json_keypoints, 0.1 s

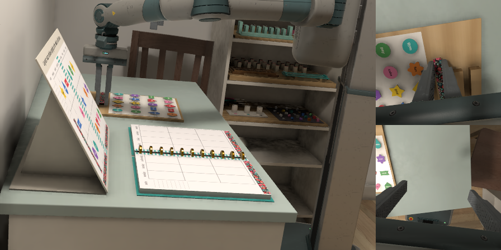R 625 -17 231, 0 0 -100, 0 -100 0, 128. L 709 377 26, 0 0 -100, 97 22 0, 15. Base. Camera 300 2033 478, 8 -96 -28, -99 -12 11
{"right": {"points": [625.1, -16.3, 351.4, 624.8, 57.4, 231.2, 624.7, -90.6, 231.5]}, "left": {"points": [708.5, 376.1, 146.5, 725.7, 380.5, 26.5, 691.9, 372.8, 26.4]}, "base": [0.0, 0.0, 0.000]}

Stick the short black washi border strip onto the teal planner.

{"right": {"points": [624.7, -16.4, 351.5, 624.6, 57.5, 231.4, 624.5, -90.5, 231.6]}, "left": {"points": [708.0, 375.5, 153.9, 718.2, 378.4, 34.0, 698.4, 373.8, 33.9]}}
